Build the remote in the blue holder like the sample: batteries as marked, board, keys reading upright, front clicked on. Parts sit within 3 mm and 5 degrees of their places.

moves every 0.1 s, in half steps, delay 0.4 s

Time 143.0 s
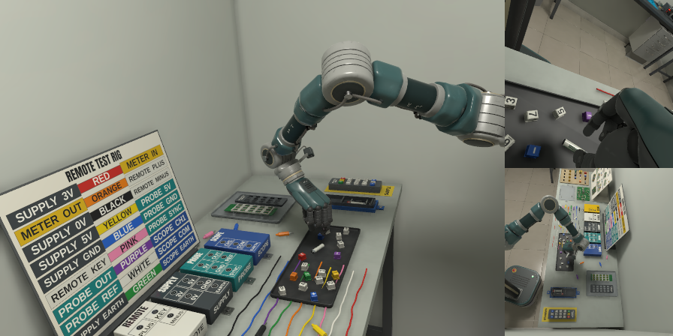C519 R531624486500600500569500427009t515530625i515564625m506544574r490540566l479539559e546523451

R485518489500500503500
hold
hold
hold
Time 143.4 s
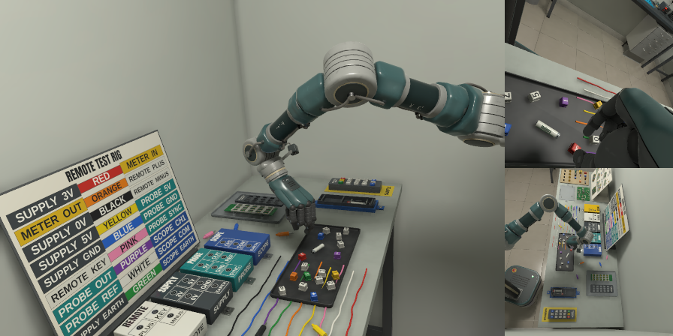C519 R519620479501600500569500428009t515530625i515564625m506544574r490540566l479539559e546525449

R503500500
R503494500
R503482500
R508468504
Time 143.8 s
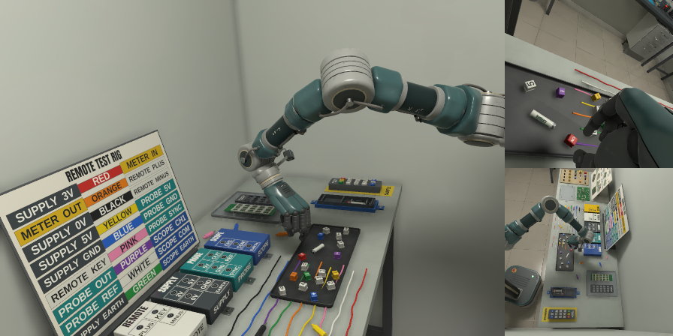C519 R517623477500600500569500428009t515530625i515564625m506544574r490540566l479539559e545527449

R516458508
R537466520
R564490538
R570522543
R552548531
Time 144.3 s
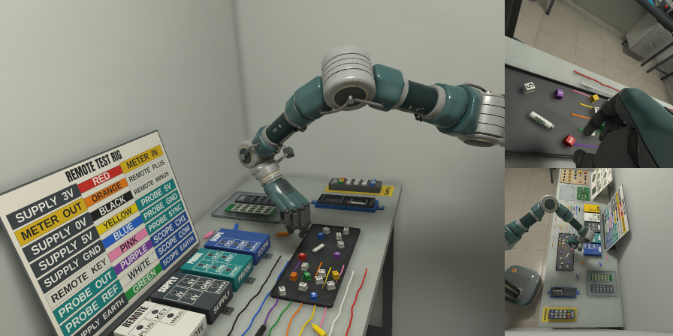C519 R517620478500600500569500428009t515530625i515564625m506544574r490540566l479539559e546525448

R525560514499498498500
R511554505
R504536502
hold
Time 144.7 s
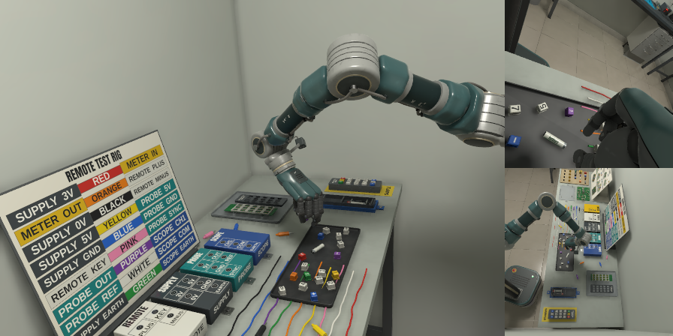C519 R527618484499600500569501427009t515530625i515564625m506544574r490540566l479539559e547521449

R502502499
hold
hold
R505514489501500502500
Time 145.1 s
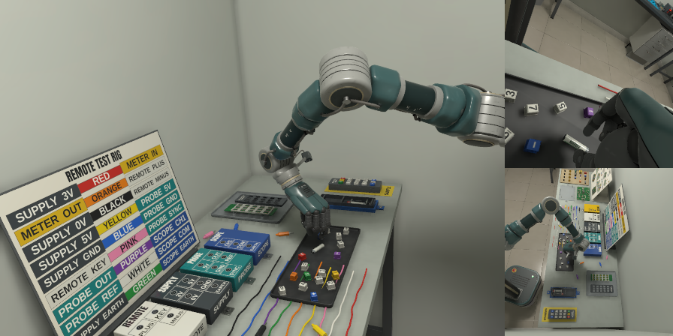C519 R530628486501600500569499428009t515530625i515564625m506544574r490540566l479539559e544527451

R506528478
R506532481
R504526492
R503520500
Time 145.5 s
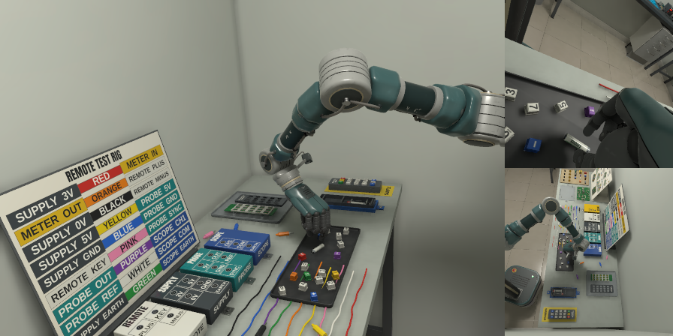C519 R530629485500600500569500428009t515530625i515564625m506544574r490540566l479539559e544527451

R503516500
R503510500
hold
hold
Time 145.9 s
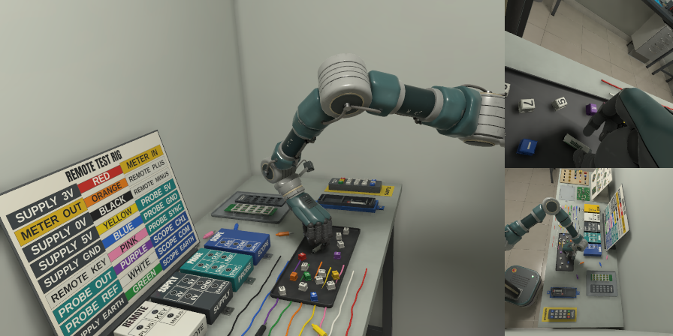C519 R530634482500600500569500428009t515530625i515564625m506544574r490540566l479539559e543530450

Rt500506500i500497501
hold
Ri500496500
Rt500506500i501494500
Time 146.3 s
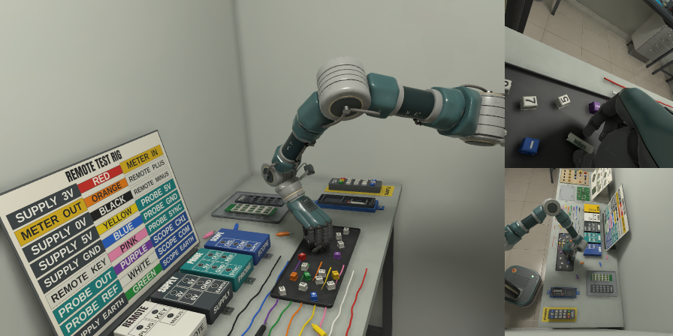C519 R530636482500600500569500428009t515529625i516563625m506544574r490540566l479539559e543531451

Rt500505500i501494500
Rt500505500i501494500
R500506503t500502499i501492499
Rt500503499i501493498m500500499
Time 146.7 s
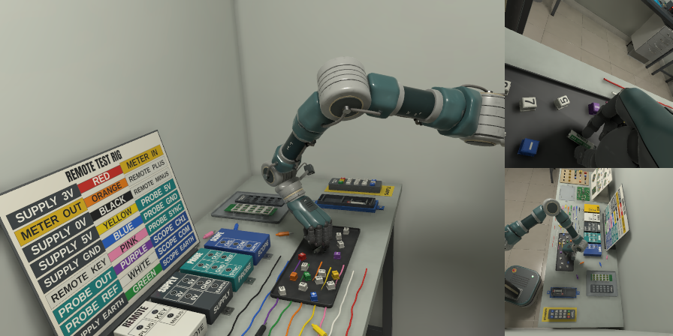C519 R531636482500600500569500428003t515535625i515561626m506544574r490540566l479539559e543531451

R500504503m500500498r500500498l500500498
R500500503t500503499m500500497
R500492503t500504499i501492498r500500498l500501498
R501480502i501493498m500500498r500501498
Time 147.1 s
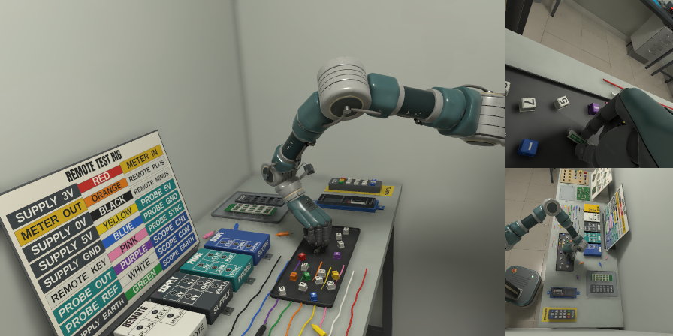C519 R531636482501600500569499428000t515538625i516560627m506544574r490540566l479539559e543531451

R507466503500506503500
R511456509500518503500
R525454531498532504500
R542458561496542505500
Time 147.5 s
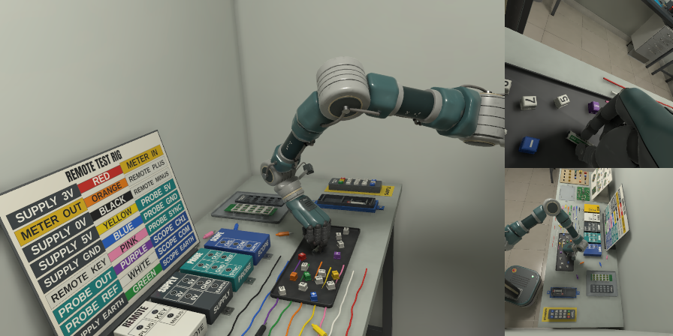C519 R530635483500600500569500428000t515538625i516558626m506544571r490540564l478539557e543531451

R560466590496548505500
R571472609496548505500
R578480619496548505500
R582486621496548505500
